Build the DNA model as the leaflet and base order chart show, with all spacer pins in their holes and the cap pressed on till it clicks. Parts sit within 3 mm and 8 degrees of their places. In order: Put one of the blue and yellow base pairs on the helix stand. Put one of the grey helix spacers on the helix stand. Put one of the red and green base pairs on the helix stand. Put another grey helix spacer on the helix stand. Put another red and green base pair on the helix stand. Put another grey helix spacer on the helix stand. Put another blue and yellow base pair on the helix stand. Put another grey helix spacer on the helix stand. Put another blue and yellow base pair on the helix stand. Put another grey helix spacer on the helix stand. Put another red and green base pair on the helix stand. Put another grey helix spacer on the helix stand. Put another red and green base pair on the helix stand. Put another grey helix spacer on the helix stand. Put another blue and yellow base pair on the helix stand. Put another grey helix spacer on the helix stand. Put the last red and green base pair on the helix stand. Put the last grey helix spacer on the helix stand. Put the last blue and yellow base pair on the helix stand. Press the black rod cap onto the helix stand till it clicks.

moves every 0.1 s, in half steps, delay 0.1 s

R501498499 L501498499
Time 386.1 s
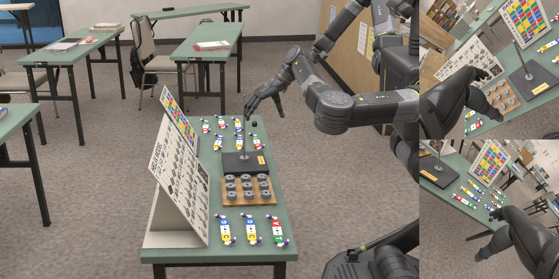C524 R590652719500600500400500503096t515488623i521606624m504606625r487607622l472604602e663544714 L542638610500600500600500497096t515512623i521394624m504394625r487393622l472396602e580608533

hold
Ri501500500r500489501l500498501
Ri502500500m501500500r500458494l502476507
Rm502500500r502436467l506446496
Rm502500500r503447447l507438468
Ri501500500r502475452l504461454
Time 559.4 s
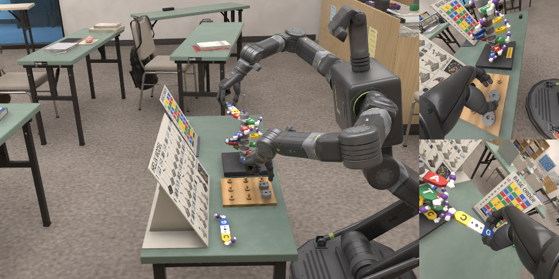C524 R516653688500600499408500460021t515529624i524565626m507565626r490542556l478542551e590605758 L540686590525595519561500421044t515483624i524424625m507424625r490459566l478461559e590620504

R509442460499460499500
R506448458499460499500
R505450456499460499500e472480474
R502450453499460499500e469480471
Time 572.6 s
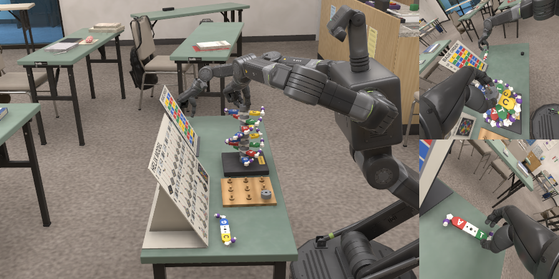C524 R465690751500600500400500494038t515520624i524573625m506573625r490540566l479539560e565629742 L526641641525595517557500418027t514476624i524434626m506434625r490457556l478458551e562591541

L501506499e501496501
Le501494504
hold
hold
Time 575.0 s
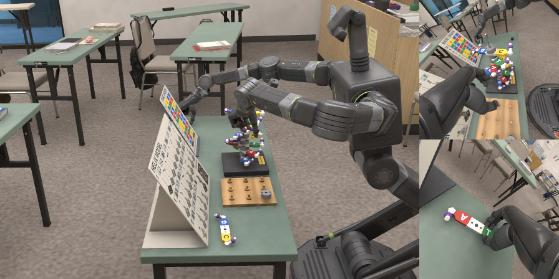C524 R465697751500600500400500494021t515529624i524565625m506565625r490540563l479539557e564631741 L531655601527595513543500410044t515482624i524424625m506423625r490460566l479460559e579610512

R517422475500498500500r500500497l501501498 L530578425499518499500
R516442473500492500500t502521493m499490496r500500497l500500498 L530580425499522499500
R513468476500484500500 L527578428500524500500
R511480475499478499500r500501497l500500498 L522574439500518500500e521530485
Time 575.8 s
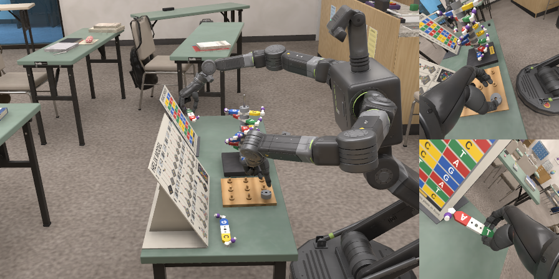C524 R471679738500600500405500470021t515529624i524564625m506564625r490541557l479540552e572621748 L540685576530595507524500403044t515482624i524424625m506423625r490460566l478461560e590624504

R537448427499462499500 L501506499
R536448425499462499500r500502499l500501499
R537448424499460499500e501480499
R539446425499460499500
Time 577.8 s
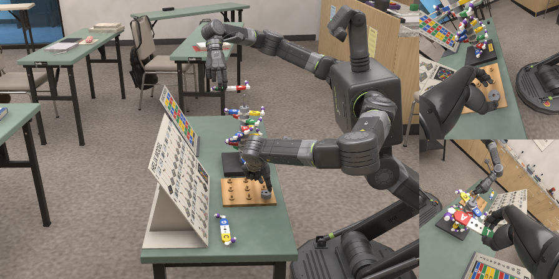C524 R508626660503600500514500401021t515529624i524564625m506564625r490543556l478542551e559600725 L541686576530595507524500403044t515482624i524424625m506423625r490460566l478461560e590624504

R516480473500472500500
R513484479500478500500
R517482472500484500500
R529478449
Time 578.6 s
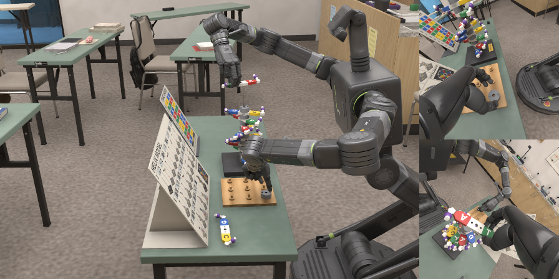C524 R518619640503600501534500406021t515529624i524564625m506564625r490543556l478542551e555596712 L541686576530595507524500403044t515482624i524424625m506423625r490460566l478461560e590624504

R509526492e494510500
R504516501e496512504
Re499504501
hold
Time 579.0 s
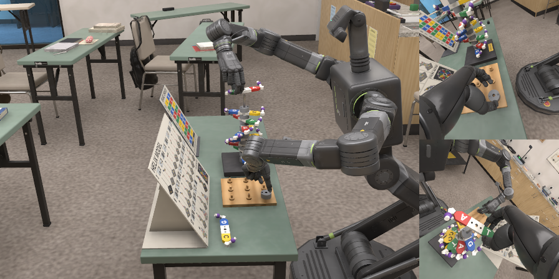C524 R519624637503600501534500406021t515529624i524564625m506564625r490543556l478542551e555597713 L540686576530595507524500403044t515482624i524424625m506423625r490460566l478461560e590624504

hold
hold
hold
hold
R503500506 L501496504
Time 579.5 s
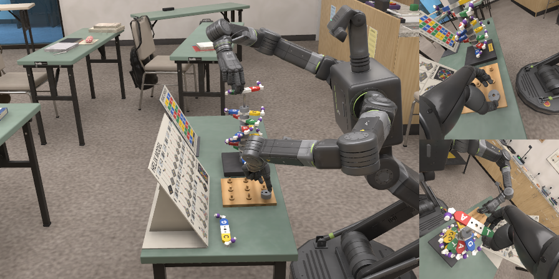C524 R519623637503600501534500406021t515529624i524564625m506564625r490543556l478542551e555597713 L541686576530595507524500403044t515482624i524424625m506423625r490460566l478461560e590624504

R501500507 L501496507
hold
Rt501520494
hold
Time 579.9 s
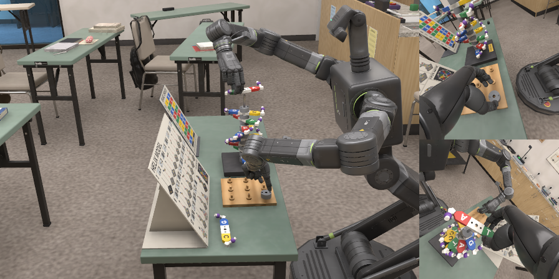C524 R519624638503600501534499406021t515529624i524564625m506564625r490543556l478542551e555598713 L540686577530595507524500403044t515482624i524424625m506423625r490460566l478461560e589624504

hold
R503500503
R503502503 L501498501
R503504503
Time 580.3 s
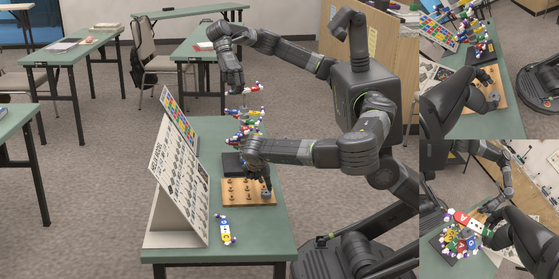C524 R519624638503600501534500406021t515529624i524564625m506564625r490543556l478542551e555598714 L541686576530595507524500403044t515482624i524424625m506423625r490460566l478461560e589624504

R501506501
R501508501
R503508503
R503506503
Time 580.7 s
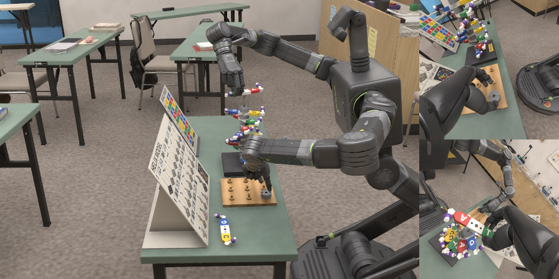C524 R519626638503600501535500406021t515529624i524564625m506564625r490543556l478542551e555598714 L540686576530595507524500403044t515482624i524424625m506423625r490460566l478461560e589624504

R503506503
R501506501
R501508501
R503506503
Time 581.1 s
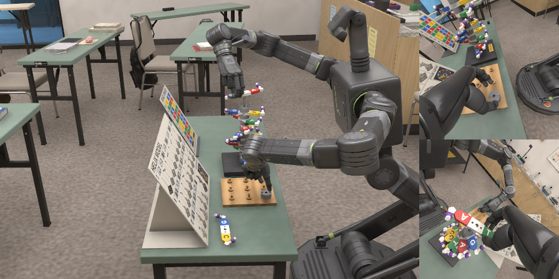C524 R519628638503600501534499406021t515529624i524564625m506564625r490543556l478542551e555600714 L540686576530595507524500403044t515482624i524424625m506423625r490460566l478461560e589624504

R503502503t503520493i498489496
hold
hold
R503512503499502501500
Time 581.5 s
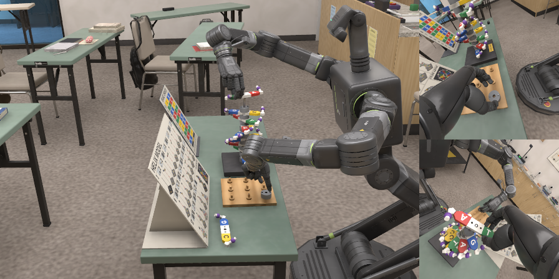C524 R519628638503600501534500406021t515528624i524564625m506564625r490543556l478542551e555600715 L540686576530595507524500403044t515482624i524424625m506423625r490460566l478461560e589624504

R501526501
R500534503
R501532501
R503524503
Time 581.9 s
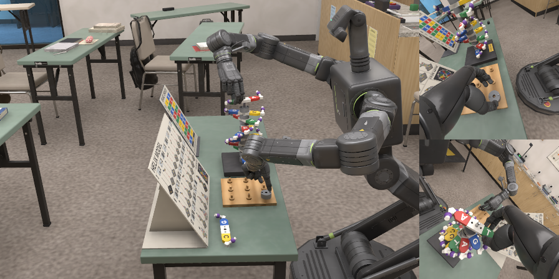C524 R519635638503600500534499406021t515528624i524564625m506564625r490543556l478542551e554604717 L540686576530595507524500403044t515482624i524424625m506423625r490460566l478461560e589624504

R503518503
R503510503500500500500
R503508500
R501504501
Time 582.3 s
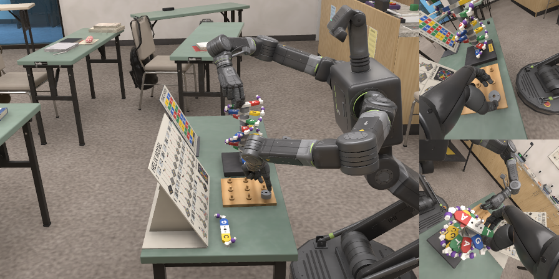C524 R519638638503600500534499406021t515528624i524564625m506564625r490543556l478542551e554605717 L540686576530595507524500403044t515482624i524424625m506423625r490460566l478461560e589624504

hold
R503498503
hold
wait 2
Rt501510497i499494498m500495498 L501506501
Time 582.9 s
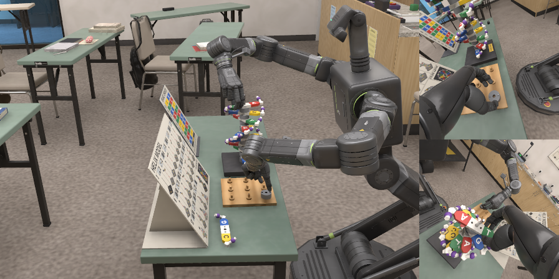C524 R519639638503600500534499406021t515528624i524564625m506564625r490543556l478542551e554606718 L540686576530595507524500403044t515482624i524424625m506423625r490460566l478461560e589624504

Rt500501500i500499500m500499500 L501514501500502500500
Rt500499500i500501500m500501500 L503524500
Rt500499500i500502500m500502500 L501526501
Rt500499500i500503500m500503500 L501526501
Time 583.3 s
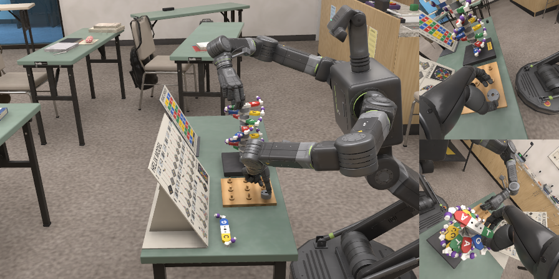C524 R519639638503600500534499406025t515526624i524566625m506565625r490543556l478542551e554606718 L541691576530595507523500403044t515482624i524424625m506423625r490460566l478461560e588626504

R501494501t500498500i500503500m500503500 L501520501t500497500i500502500m500503500
R504474501t500494500i500506500m500507500r500499504l501498502e501484493 L501514501t500495500i500504500m500505500
R503452503501500501500i500506500l501497503e506472486 L501508501e494498503
R499442510t500496500r500498507l500498505e503468486 Lt500496500i500504500m500505500
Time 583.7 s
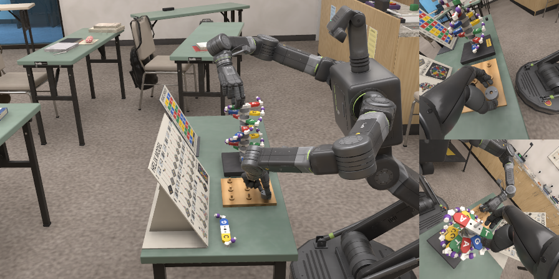C524 R519634638503600501534500406035t515522624i524571625m506572625r490542559l479540553e554603717 L541695576530595507523500403037t515479624i524427625m506427625r490460566l478461560e587627504

R490444521l500499504 Lt500496500i500504500m500505500
R473464544r500501503 Lm500505500
R461484563r500500502l501500502 Lt500496500i500504500m500502500
R471504571501502499500r500500502 Lt500501500i500504501m500499500
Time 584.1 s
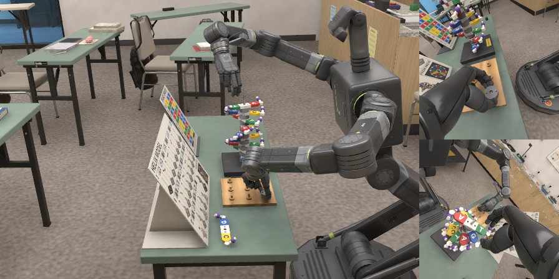C524 R514626646503600501534500406038t515520624i524573625m506573625r490542563l478539557e555600716 L540695576530595507523500403031t515477625i524431625m506431625r490460566l478461560e587626505

R488514568501506499500l501500502e512510538 L501498501i500501501
R504516552500516500500l500500502e519504551 Lt500492498i499502499m500505498r500500499l501500499
R510514538500526503500r500499501 L503494500t501482496i499505498m500509498r500500497l501500497
R512518538501532501500 L503476500t501486497i499504498m500507498
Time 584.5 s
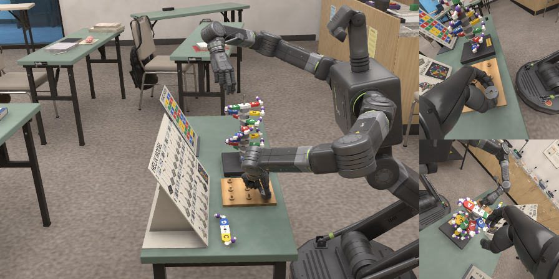C524 R512630657503600501523500403038t515520624i524573625m506573625r490541565l479539559e559602726 L540695576530595507523500403029t515475624i524432625m506432625r490460565l479461559e588626505

R518524547500532500500 L501450504t501486497i499506499r500500497
R525534560499534501500 L498428513t502486496i499507498m500508497r500500497l501499497
R531542571499536501500 L498420521500498500500t502485496i499508498
R531544577500538500500e567518583 L497432525500490500500t502484496m500509497r500500497e496476504
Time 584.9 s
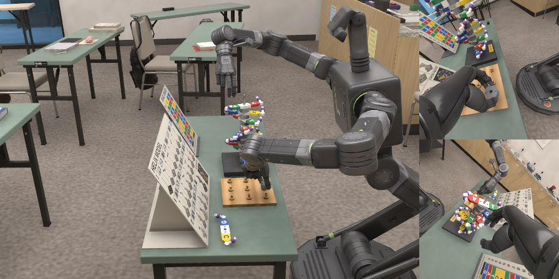C524 R517637668502600500498500400038t515520624i524573625m506573625r490540566l479539559e569606742 L540682578530595507524500403028t515474624i524432625m507432625r490460561l479460555e589623504

R529546578500540500500 L496448527500480500500r500499497l500500498e500476503
R531544577500540500500 L493446538500474500500l500500498
R532546575500538500500 L491432551500472500500t501483496r500499497l500500498
R532544575501538501500 L488422562500470500500i499508498m499509497l500499498
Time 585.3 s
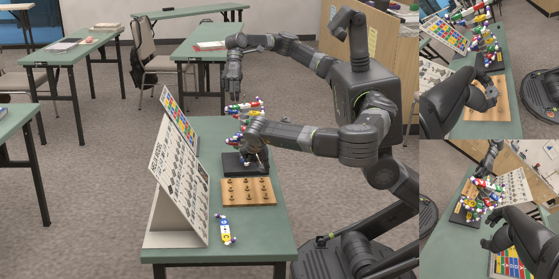C524 R523647685502600500470500405038t515520624i524573625m506573625r490540566l479539559e585611757 L538670586528595512539500408028t515474624i524432625m507432625r490459558l479460553e588618505

R531546577501538501500 L487416566500468500500t502482495r500499498
R529544575500538500500 L488414568500468500500i499509498e477448525
R531544574500538500500 L488414565500466500500t502481495r500499499l500499499e479438530
R531544574501538501500 L488414565500464500500i498509498m500509497r499499499e480434534
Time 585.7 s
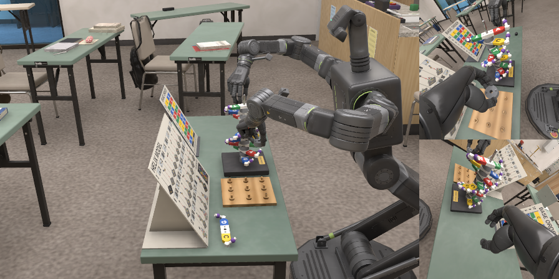C524 R528656699502600499447500415038t515520624i524573625m506573625r490540566l479539559e598617764 L536655599525595517557500418027t515474624i524432625m506432625r490458557l478459551e585611508

R532544575501538501500 L488414565501464501500e480430542
R532546575500540500500 L488416565500462500500t502481495i498510498m500510497e484426544
R529544572501538501500 L488418562501462499500t502480494i499511497r500499500e488424551
R531544574501538501500 L488418562501464501500
